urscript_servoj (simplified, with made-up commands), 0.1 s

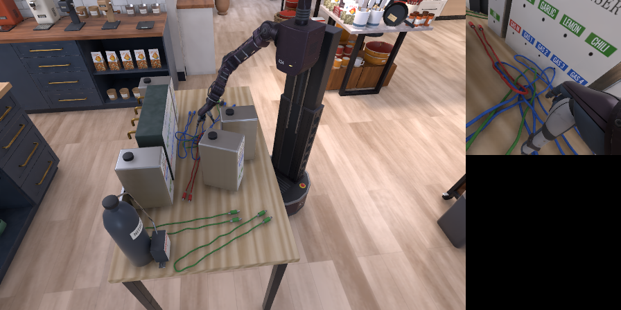R joints 19 46 -41 102 17 -61 70, 492 -226 931, 7 18 -98, 93 -37 0, 60, tips 13 -10 103, 12 89 104, 5 37 62, -8 34 55, -18 33 50. Torso joints 836. Base. Camera 1145 716 1830, -47 -52 -71, -74 68 0
servoj([0.3295, 0.7965, -0.7108, 1.7847, 0.2940, -1.0667, 1.2293])
rq_move(64)
set_thumb([0.013, -0.010, 0.103])
set_index([0.012, 0.089, 0.104])
set_middle([0.005, 0.037, 0.062])
set_ring([-0.008, 0.034, 0.055])
set_little([-0.018, 0.033, 0.050])
set_torso([0.836])
set_base([0.000, 0.000, 0.0000])

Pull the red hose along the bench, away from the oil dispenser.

servoj([0.3431, 0.7745, -0.7154, 1.7682, 0.2865, -1.0755, 1.2276])
rq_move(125)
set_thumb([0.013, 0.005, 0.097])
set_index([0.012, 0.075, 0.098])
set_middle([0.005, 0.036, 0.062])
set_ring([-0.009, 0.033, 0.055])
set_base([0.000, 0.000, -0.0006])
